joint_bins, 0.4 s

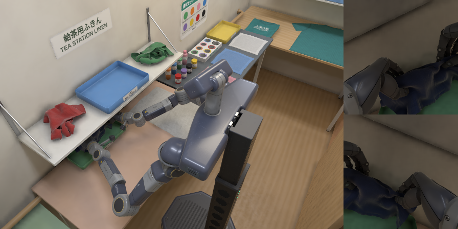R joints 17 60 -93 71 -27 -43 113, 684 32 117, 64 32 -70, 74 -3 67, 1, tips 15 32 125, 21 47 125, 3 48 126, -12 47 121, -28 49 109. L joints 50 49 -82 77 -3 -11 65, 690 170 116, 63 -32 -71, -74 3 -67, 33, tips 14 -13 125, 21 -61 126, 4 -61 125, -13 -61 123, -28 -56 109. Torso joints 610. Base. Camera -219 729 1279, 36 -59 -72, -85 -52 0

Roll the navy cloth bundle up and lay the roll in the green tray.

128 128 128 128 128 128 128 0 128 128 128 128 128 128 128 128 128 128 128 128 128 128 128 129 128 128 129 128 128 128 50 128 128 128 128 128 128 128 128 128 128 128 128 128 128 128 128 128 128 128
